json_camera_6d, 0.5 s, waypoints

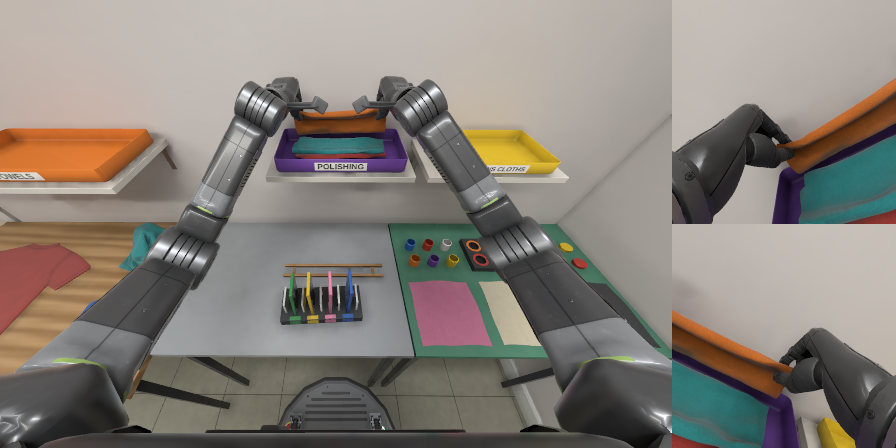R 114 -299 596, -10 5 99, 0 -100 5, 0, tips 16 37 125, 19 52 126, 6 45 63, -10 43 56, -22 42 51. L -98 -298 598, 10 5 99, 0 100 -5, 0, tips 15 -36 126, 19 -50 125, 7 -45 63, -10 -43 56, -22 -42 51. Base. Head 0 47. Camera 702, 0 -68 -73
{"right": {"position": [0.114, -0.299, 0.596], "rotation": [-0.995, -0.003, -0.100, -0.002, -0.999, 0.047], "gripper": 0.000, "thumb": [0.016, 0.037, 0.125], "index": [0.019, 0.052, 0.126], "middle": [0.006, 0.045, 0.063], "ring": [-0.010, 0.043, 0.056], "little": [-0.022, 0.042, 0.051]}, "left": {"position": [-0.098, -0.298, 0.598], "rotation": [0.995, -0.007, -0.103, 0.002, 0.999, -0.049], "gripper": 0.000, "thumb": [0.015, -0.036, 0.126], "index": [0.019, -0.050, 0.125], "middle": [0.007, -0.045, 0.063], "ring": [-0.010, -0.043, 0.056], "little": [-0.022, -0.042, 0.051]}, "base": [0.000, 0.000, 0.000], "head": [-0.001, 0.822]}

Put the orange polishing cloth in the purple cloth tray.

{"right": {"position": [0.114, -0.276, 0.603], "rotation": [-0.995, -0.006, -0.099, -0.001, -0.997, 0.080], "gripper": 0.000, "thumb": [0.016, 0.052, 0.120], "index": [0.019, 0.038, 0.120], "middle": [0.006, 0.044, 0.063], "ring": [-0.010, 0.043, 0.056], "little": [-0.021, 0.042, 0.051]}, "left": {"position": [-0.101, -0.274, 0.604], "rotation": [0.995, -0.009, -0.102, 0.001, 0.997, -0.081], "gripper": 0.000, "thumb": [0.016, -0.054, 0.120], "index": [0.019, -0.037, 0.120], "middle": [0.007, -0.045, 0.063], "ring": [-0.011, -0.042, 0.056], "little": [-0.021, -0.042, 0.051]}, "base": [0.000, 0.000, 0.000], "head": [-0.001, 0.822]}
